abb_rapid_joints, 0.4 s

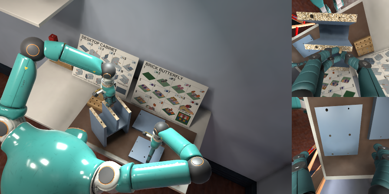R joints 116 90 -123 127 -87 59 -128, 355 -327 100, 0 0 -100, 100 1 0, 126, tips 0 -87 138, 12 86 139, -12 86 139. L joints 146 37 -114 97 -41 65 128, 400 -15 280, -2 -2 -100, 46 89 -3, 0, tips 0 8 145, 12 -11 147, -12 -4 145. Torso joints 469. Base. Camera -193 -351 1284, 58 14 -80, 41 -90 13
T_ROB_R: MoveAbsJ [116.2,90.3,-123.1,126.8,-87.4,58.6,-127.9], vmax, fine, tool0;
T_ROB_R: g_MoveTo 126.1;
T_ROB_R: Set_thumb [0.0,-87.4,137.8];
T_ROB_R: Set_index [11.5,86.2,139.0];
T_ROB_R: Set_middle [-11.5,86.3,139.0];
T_ROB_L: MoveAbsJ [145.5,36.9,-114.2,96.8,-41.0,64.9,128.0], vmax, fine, tool0;
T_ROB_L: g_MoveTo 0.0;
T_ROB_L: Set_thumb [0.0,7.8,145.3];
T_ROB_L: Set_index [11.5,-10.7,146.9];
T_ROB_L: Set_middle [-11.5,-4.5,145.0];
Set_torso [469.1];
Set_base [0.0,0.0,0.0];

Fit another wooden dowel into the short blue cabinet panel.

T_ROB_R: Set_thumb [0.0,-87.3,137.9];
T_ROB_R: Set_index [11.5,85.6,139.4];
T_ROB_R: Set_middle [-11.5,86.4,138.9];
T_ROB_L: MoveAbsJ [145.5,36.9,-114.3,96.9,-41.0,64.8,128.0], vmax, fine, tool0;
T_ROB_L: g_MoveTo 12.9;
T_ROB_L: Set_thumb [0.0,15.6,145.4];
T_ROB_L: Set_index [11.5,-16.0,146.9];
T_ROB_L: Set_middle [-11.5,-13.1,145.9];
Set_base [0.1,0.0,0.0];
